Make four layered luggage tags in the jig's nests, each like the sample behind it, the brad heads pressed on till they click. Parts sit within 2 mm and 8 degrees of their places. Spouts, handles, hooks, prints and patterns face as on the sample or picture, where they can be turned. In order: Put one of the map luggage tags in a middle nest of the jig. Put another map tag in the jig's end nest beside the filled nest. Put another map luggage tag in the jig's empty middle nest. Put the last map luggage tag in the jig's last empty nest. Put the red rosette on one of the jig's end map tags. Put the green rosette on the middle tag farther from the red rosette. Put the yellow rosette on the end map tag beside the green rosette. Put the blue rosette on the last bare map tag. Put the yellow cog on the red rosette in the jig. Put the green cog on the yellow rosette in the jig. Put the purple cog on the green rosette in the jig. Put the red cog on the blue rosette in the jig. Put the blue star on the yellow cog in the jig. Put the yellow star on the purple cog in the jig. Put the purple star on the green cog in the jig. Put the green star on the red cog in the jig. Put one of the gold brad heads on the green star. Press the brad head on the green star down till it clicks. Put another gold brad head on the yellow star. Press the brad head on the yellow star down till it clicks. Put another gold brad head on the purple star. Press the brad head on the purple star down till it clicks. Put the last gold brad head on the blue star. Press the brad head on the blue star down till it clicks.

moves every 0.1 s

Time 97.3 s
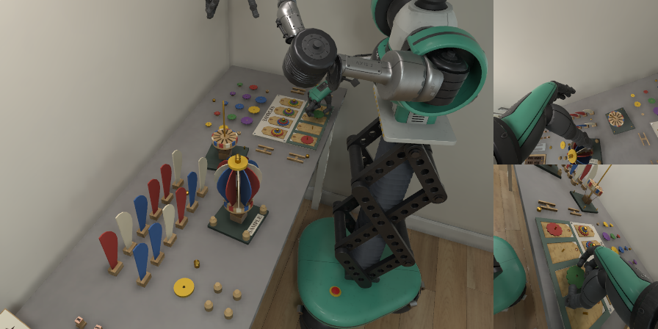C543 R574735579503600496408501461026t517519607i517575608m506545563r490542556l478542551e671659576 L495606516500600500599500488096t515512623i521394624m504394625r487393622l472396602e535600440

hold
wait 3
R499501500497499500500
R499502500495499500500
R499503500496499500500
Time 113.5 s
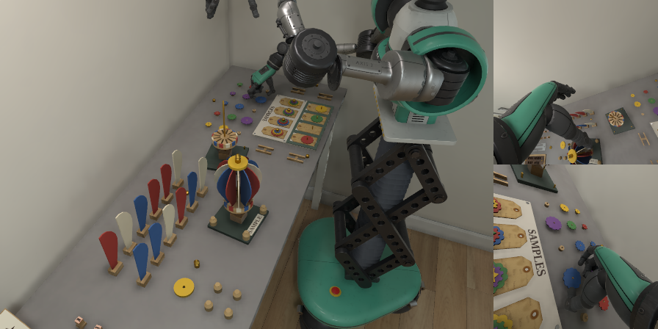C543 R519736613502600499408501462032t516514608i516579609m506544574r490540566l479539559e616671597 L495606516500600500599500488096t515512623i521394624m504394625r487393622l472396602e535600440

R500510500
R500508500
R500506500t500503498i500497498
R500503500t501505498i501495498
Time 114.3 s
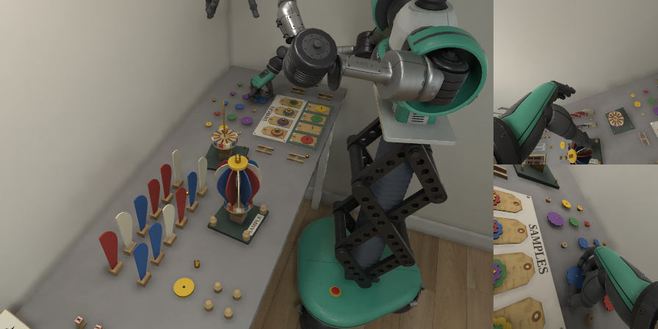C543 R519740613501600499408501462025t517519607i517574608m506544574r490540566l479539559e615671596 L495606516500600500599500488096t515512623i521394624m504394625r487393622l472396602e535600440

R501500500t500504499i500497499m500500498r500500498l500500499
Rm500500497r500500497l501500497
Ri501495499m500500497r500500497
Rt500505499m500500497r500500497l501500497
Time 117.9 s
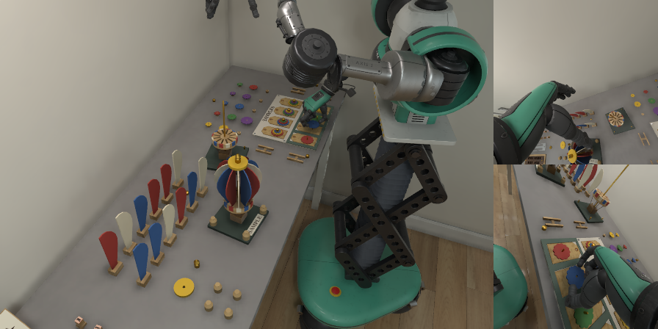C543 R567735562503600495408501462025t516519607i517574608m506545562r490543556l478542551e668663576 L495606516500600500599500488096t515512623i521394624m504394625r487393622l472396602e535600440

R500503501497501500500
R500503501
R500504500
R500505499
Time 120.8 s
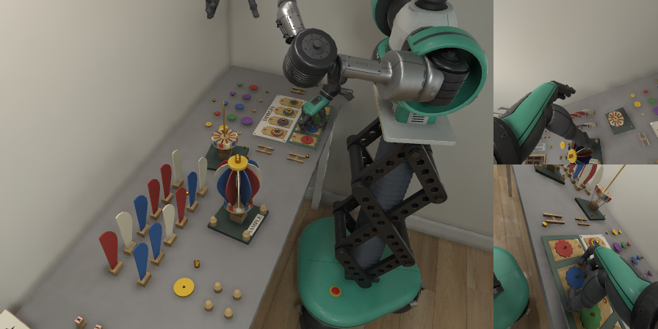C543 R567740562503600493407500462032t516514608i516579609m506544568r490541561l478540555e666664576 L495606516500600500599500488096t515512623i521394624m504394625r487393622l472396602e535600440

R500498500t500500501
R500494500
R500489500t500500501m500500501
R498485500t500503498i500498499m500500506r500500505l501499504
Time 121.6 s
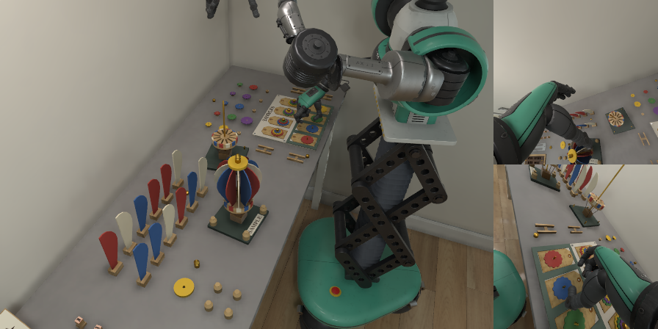C543 R559730562503600493407500462027t516518608i516576608m506544573r490540565l479539559e662667578 L495606516500600500599500488096t515512623i521394624m504394625r487393622l472396602e535600440

R446492499501500500500t500499499i500500499e451529503
R445496499501499500500t500500499e448525503
R445499499502500501500
R444499499
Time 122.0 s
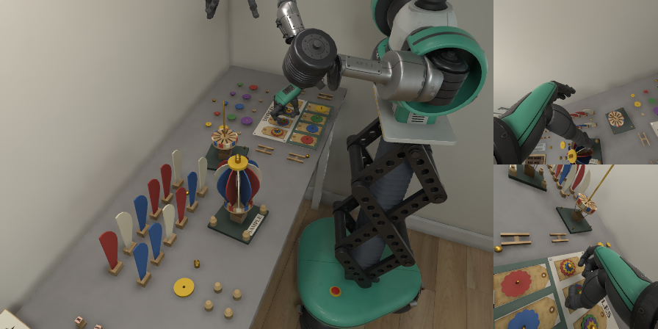C543 R537728563503600495408501462026t516518607i516576607m506543574r490540566l479539560e641678579 L495606516500600500599500488096t515512623i521394624m504394625r487393622l472396602e535600440

R445500499501500501500i500500501
R445499499
R445499499502500501500
R445499499502500501500
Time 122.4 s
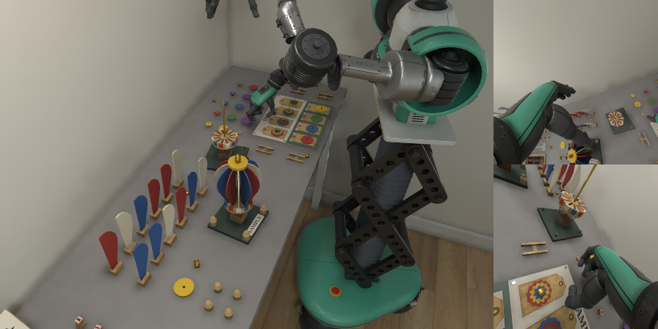C543 R515728563503600496407501462026t516518606i516576608m506543574r490540566l479539560e618681579 L495606516500600500599500488096t515512623i521394624m504394625r487393622l472396602e535600440

R445500499502500501500
R445501500
R446503500501500501500
R450507500502500501500
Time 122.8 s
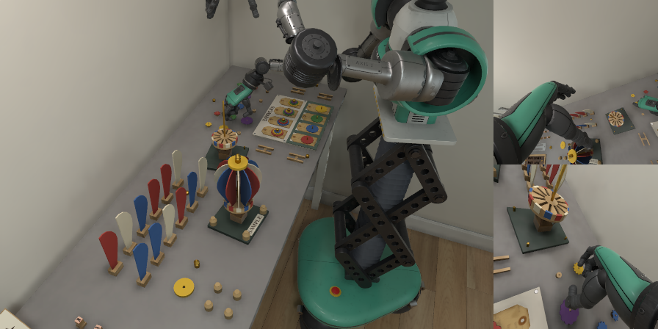C543 R492729564503600498408502462026t516518606i516576608m506543574r490540566l479539560e596678576 L495606516500600500599500488096t515512623i521394624m504394625r487393622l472396602e535600440

R463512499
R478515500
R491513500
R498509500
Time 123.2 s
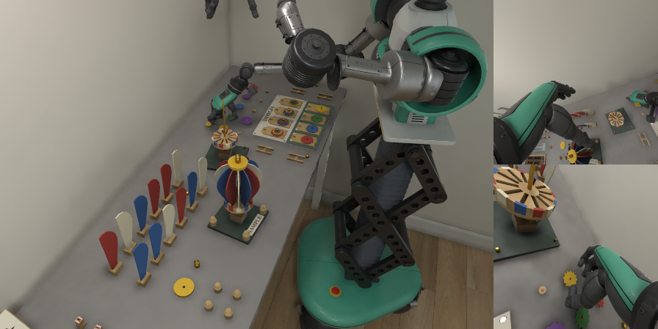C543 R481734564503600499408502462026t516518606i516576608m506543574r490540566l479539560e584674573 L494606516500600500599500488096t515512623i521394624m504394625r487393622l472396602e535600440

R500505500
R501503500
R500501500
hold
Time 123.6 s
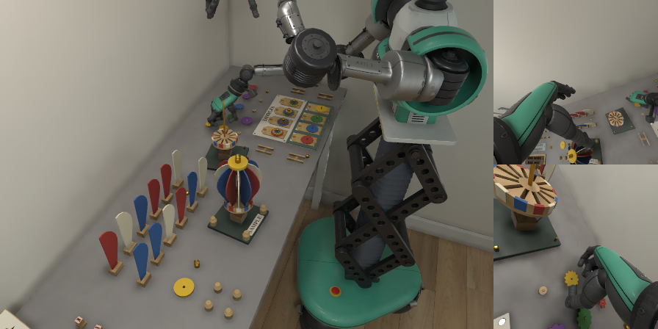C543 R481735563502600499408502462026t516518606i516576608m506543574r490540566l479539560e584674572 L495606516500600500599500488096t515512623i521394624m504394625r487393622l472396602e535600440

hold
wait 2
R501503500501500501500
R501506500
R501510500
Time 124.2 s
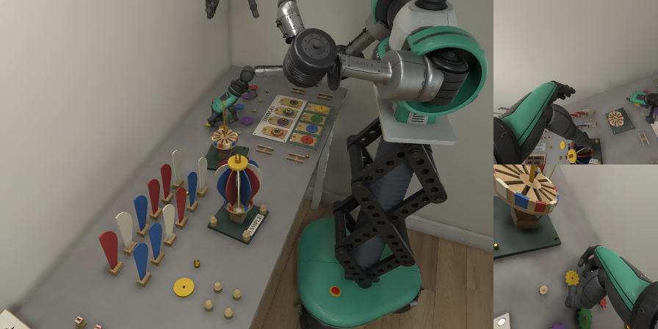C543 R481736564502600500408502462026t516518606i516576608m506543574r490540566l479539560e584674572 L495606516500600500599500488096t515512623i521394624m504394625r487393622l472396602e535600440

R500510500
R500508500
R500506500t501503500i501497500
R500504500t501505500i501495500
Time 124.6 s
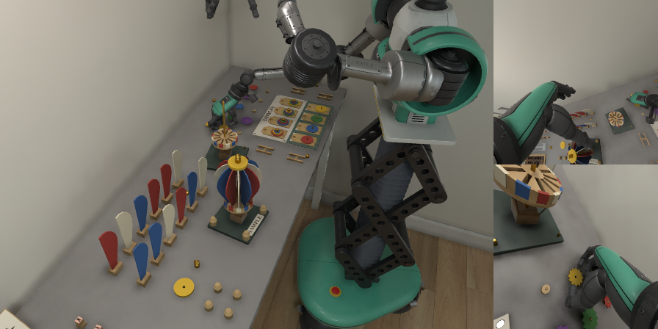C543 R481740564502600500408502462026t516518606i516576608m506543574r490540566l479539560e584674571 L495606516500600500599500488096t515512623i521394624m504394625r487393622l472396602e535600440

Ri501495500
Ri500495500
Ri500495500
Ri500495500
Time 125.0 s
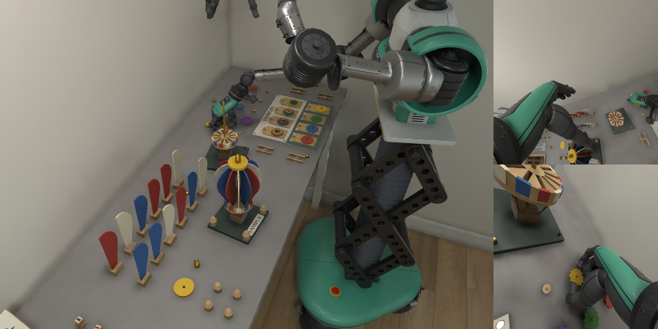C543 R481741564502600500408501462018t517523607i517569608m506543574r490540566l479539560e584674571 L495606516500600500599500488096t515512623i521394624m504394625r487393622l472396602e535600440

Rt500500499i500499499
Rt500503499i501497498m500500498r500500499l500501499
Rt500505498i501495497m500500497r500500497l501500497
Ri501494498m500500497l501500497
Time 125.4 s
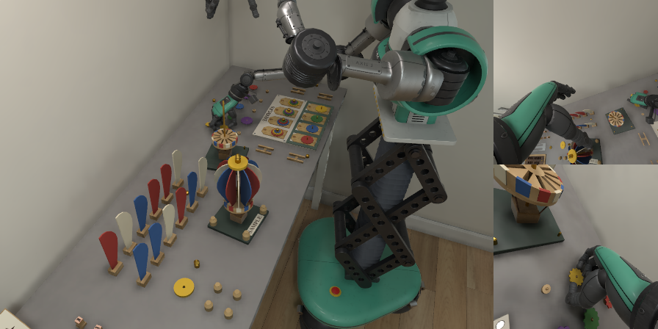C543 R481741564502600500408501462018t517523607i517568608m506544572r490541564l479539558e584674571 L495606516500600500599500488096t515512623i521394624m504394625r487393622l472396602e535600440

Rt500506498i501492498m500500497r500500497l501501497
R500498500m500500497r500500497l501501497
R500496500m500500497
R500494500m500500497r500500497l500500498
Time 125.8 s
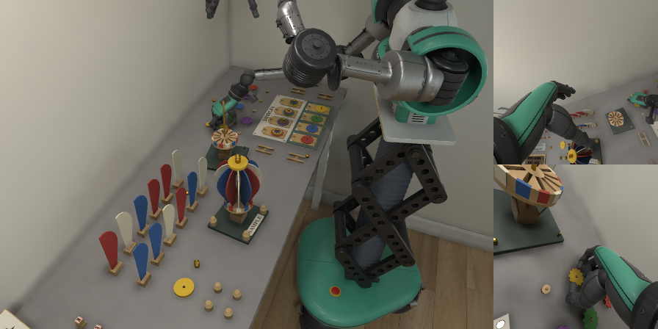C543 R481740564502600500408501462018t517523607i517568608m506544568r490540561l479540555e584674571 L495606516500600500599500488096t515512623i521394624m504394625r487393622l472396602e535600440

R503489499
R507482499m500500497r500501497l500500498
R518478497
R532478493499500500500e535514506
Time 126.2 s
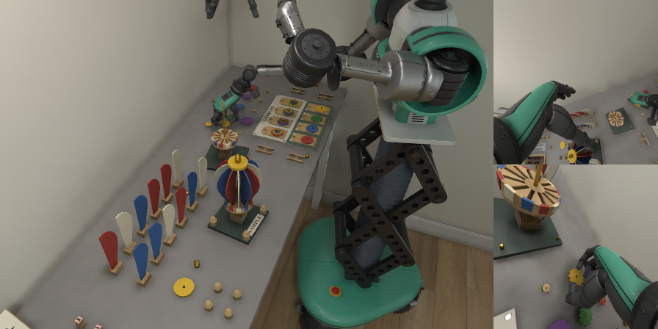C543 R484734563501600500408501462018t517523607i517568609m506544565r490541558l479540552e588676573 L494606516500600500599500488096t515512623i521394624m504394625r487393622l472396602e535600440

R545482490m500501498r500501499l500501499e545516506
R551487489498500499500e550514506
R554492489
R554496488r499501499l500501499
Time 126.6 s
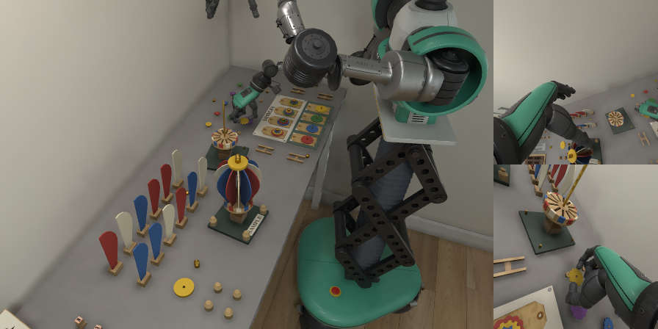C543 R504728559501600499407501462018t517523607i517568609m506545563r490542557l478541552e608681575 L495606516500600500599500488096t515512623i521394624m504394625r487393622l472396602e535600440

R554499488
R554500489499500499500
R555500489
R555500489499500499500e551493498
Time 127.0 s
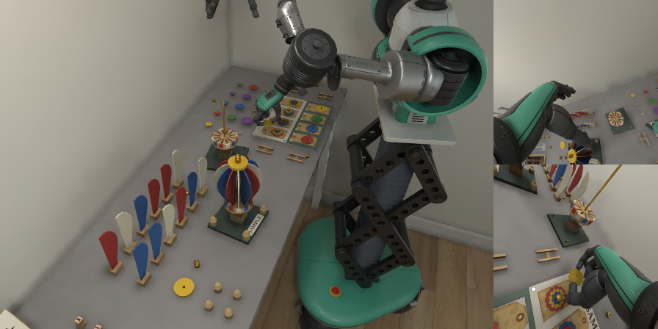C543 R525728554502600498407501462018t517523607i517568609m506545563r490543556l478542551e629681576 L495606516500600500599500488096t515512623i521394624m504394625r487393622l472396602e535600440

R554501489499499499500e551490497
R553501488
R552502489499500499500
R551505490
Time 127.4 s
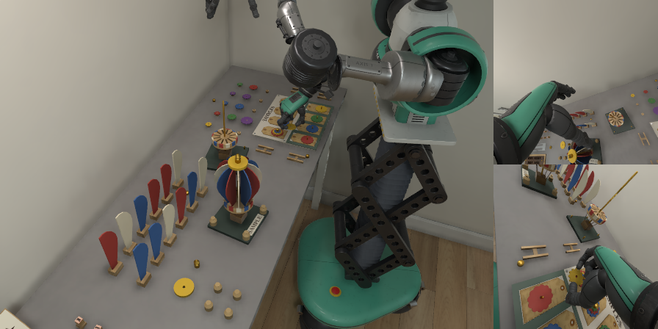C543 R544728549502600498408501461018t517523607i517568609m506545563r490543556l478542551e650676575 L495606516500600500599500488096t515512623i521394624m504394625r487393622l472396602e535600440

R543510491499500499500
R530514494
R516515496
R506512499500500499500
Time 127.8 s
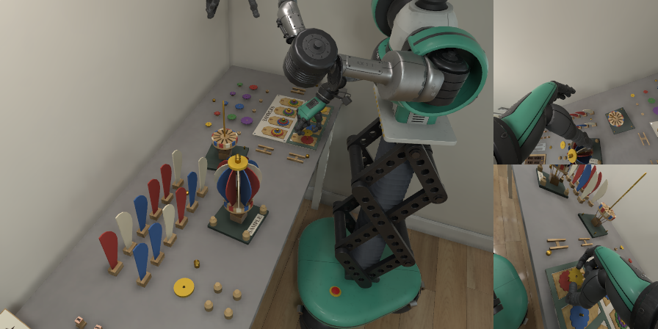C543 R560733545502600497408501461018t517523607i517568609m506545563r490543556l478542551e662669574 L495606516500600500599500488096t515512623i521394624m504394625r487393622l472396602e535600440

R501507500
R499503500
hold
hold
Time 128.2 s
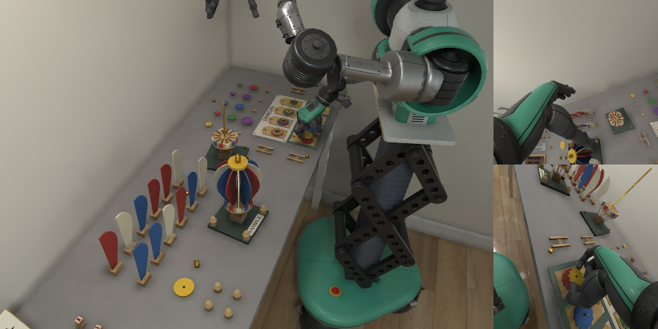C543 R560735545503600497408502461018t517523607i517568609m506545563r490543556l478542551e661670573 L495606516500600500599500488096t515512623i521394624m504394625r487393622l472396602e535600440

hold
R500500500
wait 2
R500501501499500501500
R500502501499501502500
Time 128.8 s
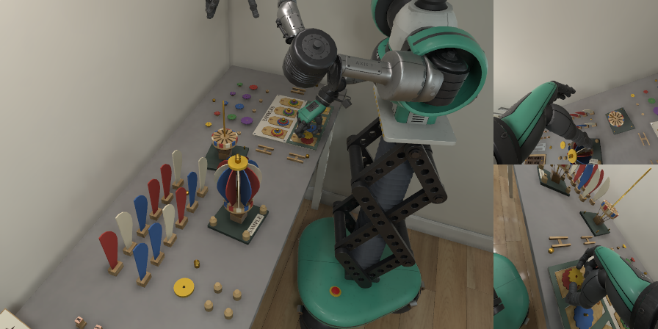C543 R560736546502600496408501461018t517523607i517568609m506545563r490543556l478542551e661670574 L495606516500600500599500488096t515512623i521394624m504394625r487393622l472396602e535600440

R500503501
R500503500
R500504500
R500505500
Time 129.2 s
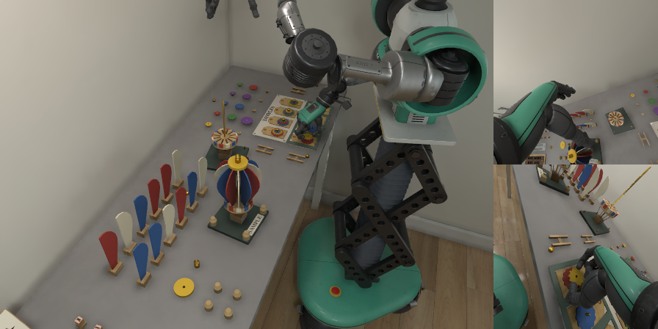C543 R560737546502600496407500462018t517523607i517568609m506545563r490543556l478542551e662669573 L495606516500600500599500488096t515512623i521394624m504394625r487393622l472396602e535600440

R500505500
R500505500
R500504500
R500503500
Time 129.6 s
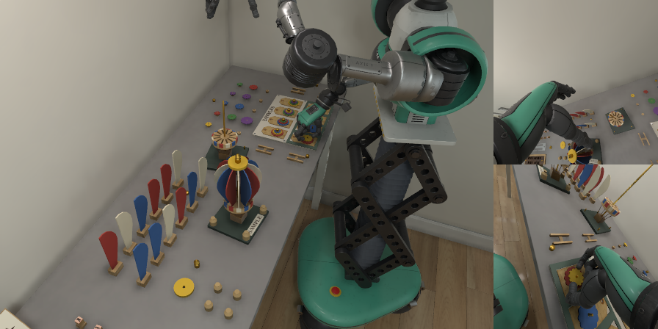C543 R560739546502600496407500462018t517523607i517568609m506545563r490543556l478542551e661670573 L495606516500600500599500488096t515512623i521394624m504394625r487393622l472396602e535600440

hold
hold
R500500500
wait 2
R500500500t500503499i501496498
R500501500t500501500i500499500
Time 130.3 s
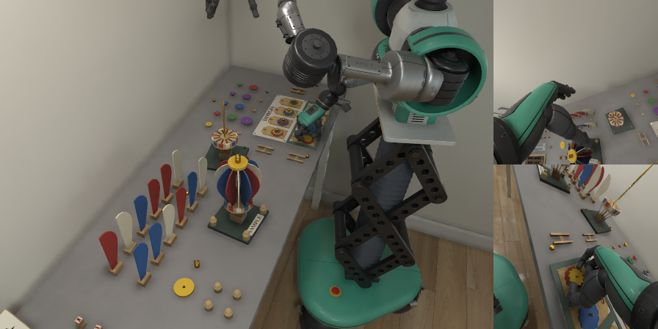C543 R560740546502600496407500462018t517523607i517568608m506545563r490543556l478542551e661670573 L495606516500600500599500488096t515512623i521394624m504394625r487393622l472396602e535600440

Rt500499500i500501500
Rt500498500i500502500
Rt500497500i500503500
Rt499496500i499506500m500499505r500500503l500499504
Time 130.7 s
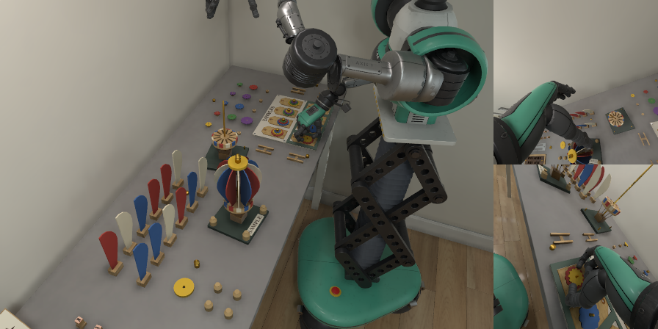C543 R560740546502600496407500462022t517521607i517571609m506545563r490543556l478542551e661670573 L495606516500600500599500488096t515512623i521394624m504394625r487393622l472396602e535600440

Ri499505499m500498507r500499504l500499503
Rt500499499m500499507r500498507l501498506
Rm500500506r500499504l501499503
Rr500501503l500500503
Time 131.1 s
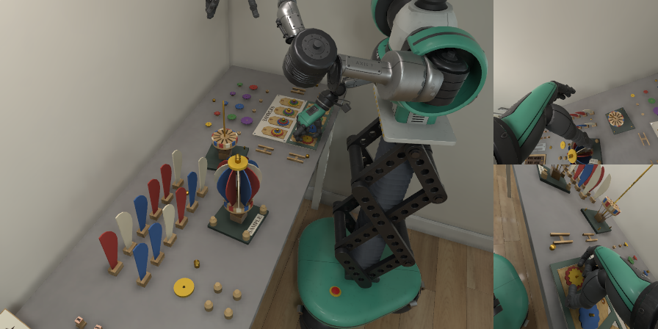C543 R560740546501600496407500462025t516519606i516575608m506543572r490541563l478539557e661670573 L495606516500600500599500488096t515512623i521394624m504394625r487393622l472396602e535600440

Rr500500502l500500502
R500498500i500499500m500500501r500500502l501499502
R500496500l501500501
R500493500r500499501l501500501
R500490500e503498497
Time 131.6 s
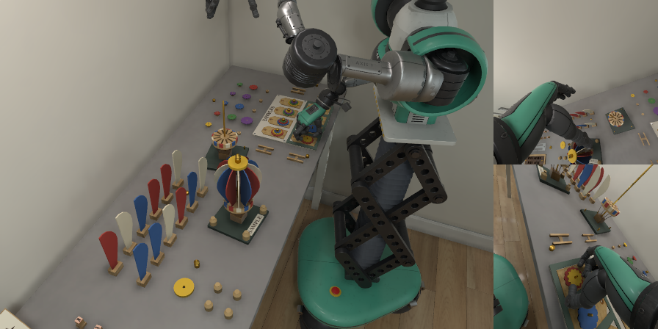C543 R560738546501600496407500462025t517519606i516574608m506543574r490541565l479539559e661670573 L495606516500600500599500488096t515512623i521394624m504394625r487393622l472396602e535600440

R496485502t500499500i500501500r500499501
R487479505
R474480512
R460484519
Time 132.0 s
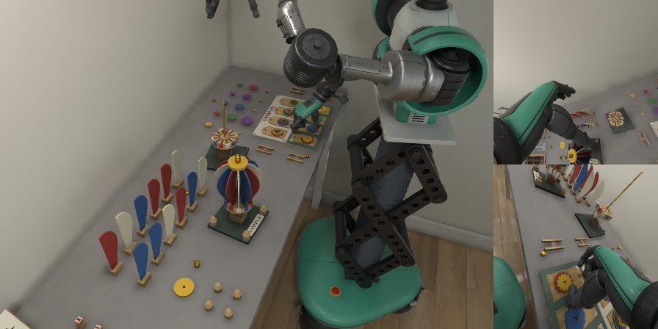C543 R555731548501600496407500462026t517518606i516575608m506543574r490540566l479539559e658671575 L495606516500600500599500488096t515512623i521394624m504394625r487393622l472396602e535600440

R450491524501500500500
R446495525
R446498525501500500500e449515510
R447499525e449511507
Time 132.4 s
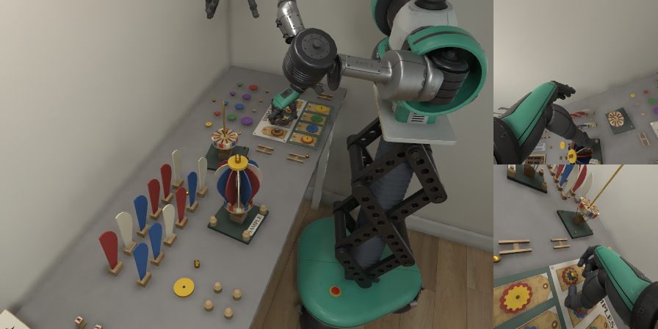C543 R537729557502600497407500462026t517518606i516575608m506543574r490540566l479539559e639678581 L495606516500600500599500488096t515512623i521394624m504394625r487393622l472396602e535600440

R448499525501500500500e449507506
R447499526e449502506
R447500526501500501500e449499504
R447499526501500501500e448496502
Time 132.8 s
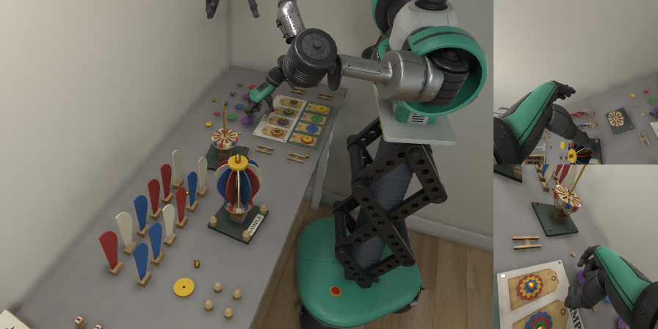C543 R513729570502600497407501462026t517518606i516575608m506543574r490540566l479539559e617679583 L495606516500600500599500488096t515512623i521394624m504394625r487393622l472396602e535600440

R448501525502500501500
R448504525
R456509521
R469513515501500501500
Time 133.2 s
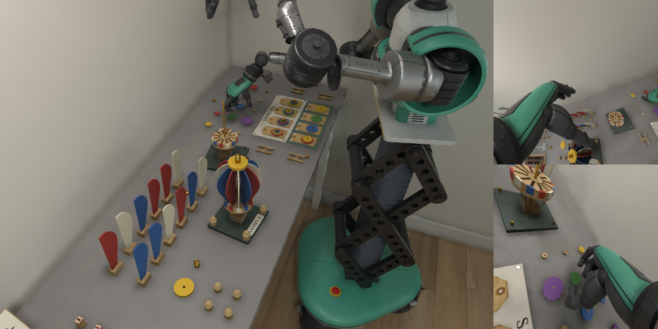C543 R493730580502600498407501462026t517518606i516575608m506543574r490540566l479539559e596675583 L495606516500600500599500488096t515512623i521394624m504394625r487393622l472396602e535600440

R484515508
R495512503
R500507501
R501504499
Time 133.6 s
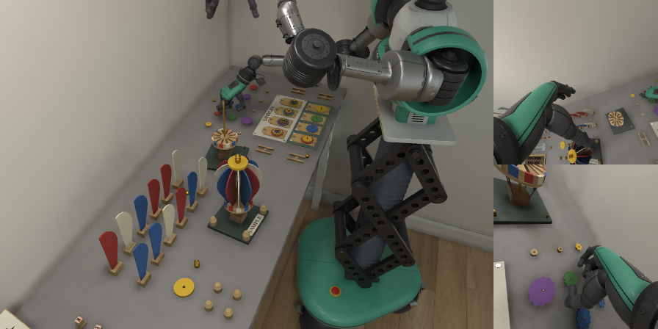C543 R489734582502600499408501462026t517518606i516575608m506543574r490540566l479539559e591673582 L495606516500600500599500488096t515512623i521394624m504394625r487393622l472396602e535600440

hold
R500501500
hold
hold
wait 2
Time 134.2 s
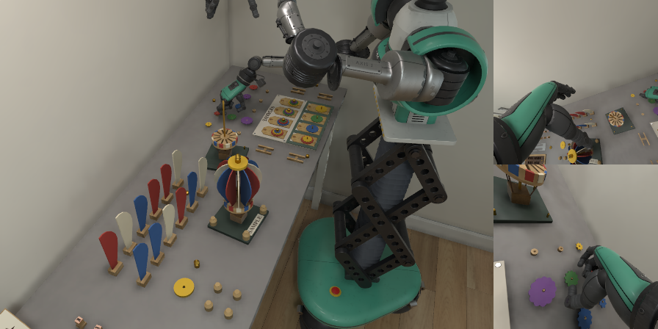C543 R489735582501600499407501462026t517518606i516575608m506543574r490540566l479539559e591674582 L495606516500600500599500488096t515512623i521394624m504394625r487393622l472396602e535600440

R500503500501500500500
R500506500
R500509500
R500509500
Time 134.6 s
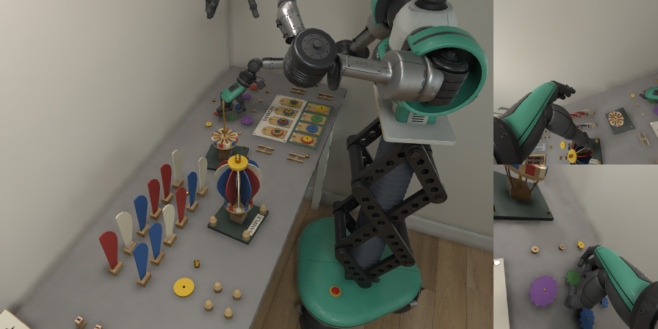C543 R489738582501600500407501462026t517518606i516575608m506543574r490540566l479539559e591674581 L495606516500600500599500488096t515512623i521394624m504394625r487393622l472396602e535600440

R501509500
R501506500t500502500i500497500
R500504500t500504500i501495500
R500502500t500504500i501495500
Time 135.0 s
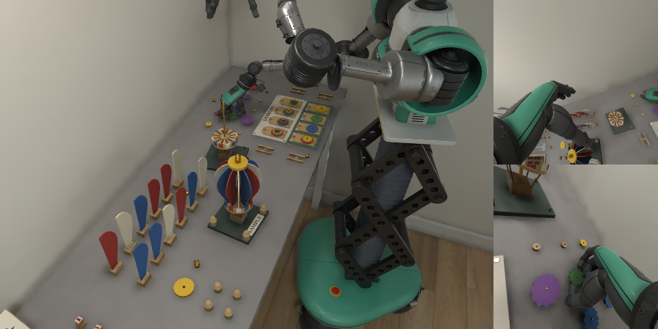C543 R489740582501600500407501462023t517520606i517572608m506543574r490540566l479539559e590674581 L495606516500600500599500488096t515512623i521394624m504394625r487393622l472396602e535600440

Rt500503500i500495500
Rt500502500i500495500
Ri500495500
Rt500499500i500499500
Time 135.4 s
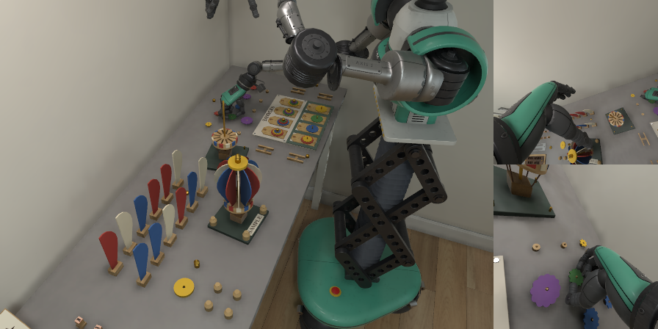C543 R489740582501600500407501462018t516522607i517568608m506543574r490540566l479539559e590674581 L495606516500600500599500488096t515512623i521394624m504394625r487393622l472396602e535600440

Rt500502499i500497498m500500499r500500499l500500499
Rt500505498i501495497m500500497r500500497l500500497
Ri501494497
Rm500500497r500500497l501501497
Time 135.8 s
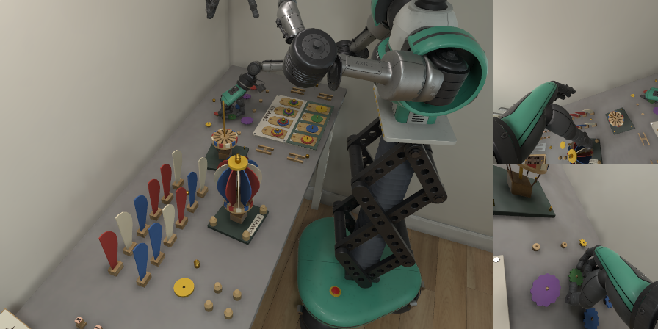C543 R489741582501600500407501462017t517523607i517568608m506543571r490540563l479539557e590674581 L495606516500600500599500488096t515512623i521394624m504394625r487393622l472396602e535600440

Rm500500497r500500497
R500499500m500500497l501501498
R500497500m500500497r500500497l500500498
R500495500
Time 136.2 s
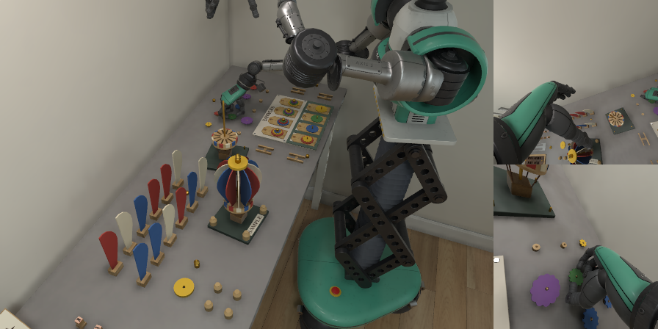C543 R489740582501600500407501462017t517523607i517568608m506543568r490540560l479540554e590674581 L495606516500600500599500488096t515512623i521394624m504394625r487393622l472396602e535600440

R501491500m500500497r500501497l500500498
R504484500500500499500
R510477501
R523473504m500501498r500501499l500501499
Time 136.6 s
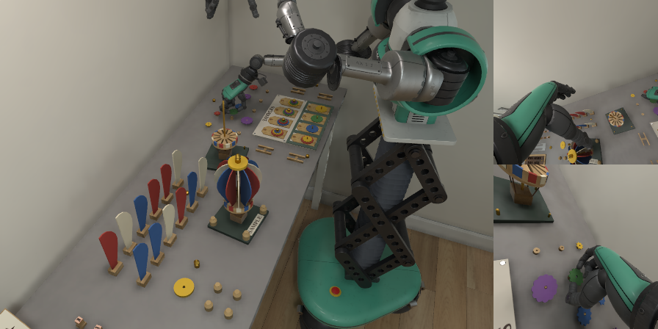C543 R490734582502600500407502462017t517523607i517568608m506543565r490541558l479540552e593674583 L495606516500600500599500488096t515512623i521394624m504394625r487393622l472396602e535600440

R538474506499500500500
R549479507
R554485509498500499500m500501499r500501499l500501499
R556490509e553499513
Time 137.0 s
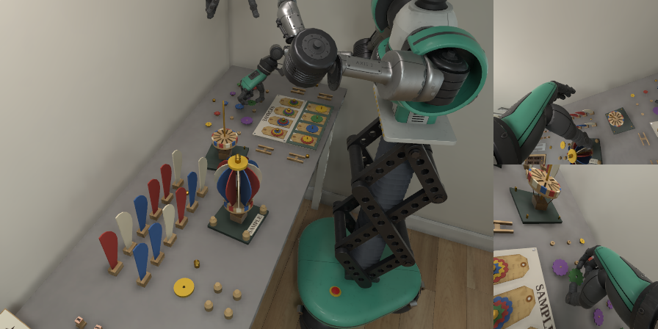C543 R511725585502600499407501463018t517523607i517568608m506545563r490542556l478542551e612676589 L495606516500600500599500488096t515512623i521394624m504394625r487393622l472396602e535600440

R556493509e554496509
R556497509499499499500e554492506
R556498510e553488504
R557500510499500499500e553486501
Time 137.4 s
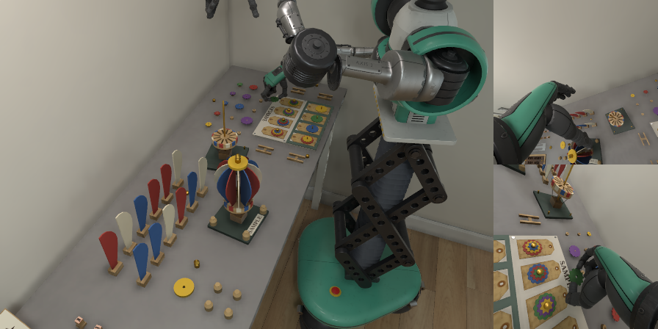C543 R533723588502600499408501462018t517523607i517568608m506545563r490542556l478542551e634673592 L495606516500600500599500488096t515512623i521394624m504394625r487393622l472396602e535600440

R557500510499500499500e553484497
R557501510e551482493
R557501510499500499500e549480489
R557503509e546479485
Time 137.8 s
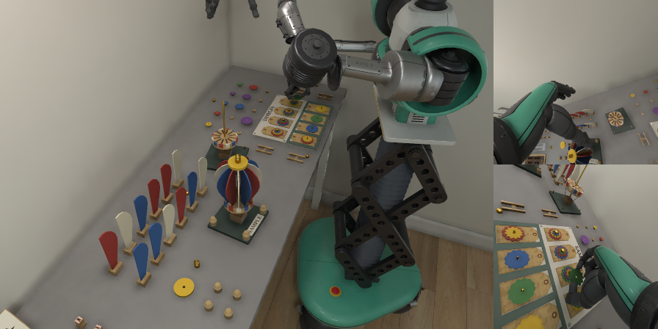C543 R557723592502600497408501462018t517523607i517568608m506545563r490542556l478542551e656666589 L495606516500600500599500488096t515512623i521394624m504394625r487393622l472396602e535600440

R555505510499500499500e542478482
R554511510
R549516509
R536521506
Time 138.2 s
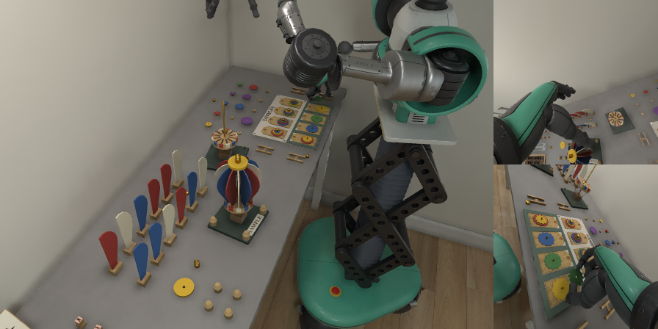C543 R577728594503600496408501461018t517523607i517568608m506545563r490542556l478542551e671657580 L495606516500600500599500488096t515512623i521394624m504394625r487393622l472396602e535600440

R520521503500500499500
R508517501
R502510500
R500505500
